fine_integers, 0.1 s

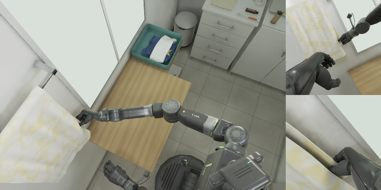R 755 37 316, 35 93 -10, 94 -35 0, 0, tips 16 38 126, 23 53 126, 4 51 127, -13 47 122, -28 49 110. L 491 126 201, 65 -27 -71, -74 -3 -67, 49, tips 15 -15 124, 21 -79 125, 4 -79 126, -13 -80 122, -27 -81 109. Base. Camera 257 109 1405, 21 -33 -92, -89 -46 -4
75501,3749,31580,-15591,-10817,-14094,0,1578,3837,12591,2255,5254,12637,401,5126,12686,-1269,4723,12198,-2760,4875,10957,49063,12607,20144,-17930,19344,-9904,4910,1479,-1481,12423,2093,-7898,12548,363,-7882,12552,-1256,-7953,12179,-2750,-8149,10944,0,0,0

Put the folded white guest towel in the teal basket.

75481,3759,31017,-15562,-10847,-14057,0,1903,7638,10724,1869,3184,11704,483,3960,12035,-1266,4796,12194,-2767,4908,10955,49081,12624,20136,-17920,19340,-9907,4930,1492,-1500,12423,2090,-7918,12550,366,-7893,12551,-1250,-7885,12185,-2752,-8139,10941,1,6,0
